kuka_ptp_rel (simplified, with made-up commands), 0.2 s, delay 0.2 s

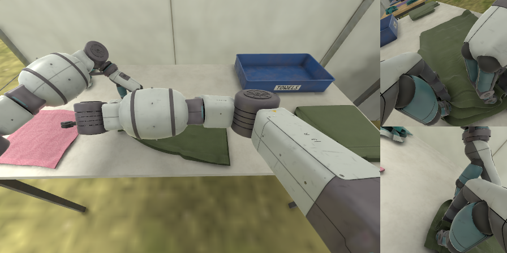R joints 99 0 -90 98 23 -96 93, 653 287 23, 16 1 -99, 99 1 16, 0, tips 22 48 152, 24 71 154, 9 56 79. L joints 91 44 -60 74 107 -88 -67, 751 259 24, -19 -1 -98, 7 100 -2, 0, tips 23 -53 151, 29 -71 154, 6 -68 153. Torso joints 392. Base. Head 0 52. Camera 224 -1 536, 62 0 -78, 0 -100 0

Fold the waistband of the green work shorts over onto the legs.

R: PTP_REL {A1 -0.13, A2 0.07, A3 0.25, A4 0.22, A5 0.37, A6 -0.14, A7 -0.14}
R: GRIP(10.8)
R: SET_thumb({thumb_x -0.2, thumb_y -5.1, thumb_z 0.4})
R: SET_index({index_x -0.3, index_y 3.3, index_z 0.4})
R: SET_middle({middle_x 0.0, middle_y 0.7, middle_z 1.6})
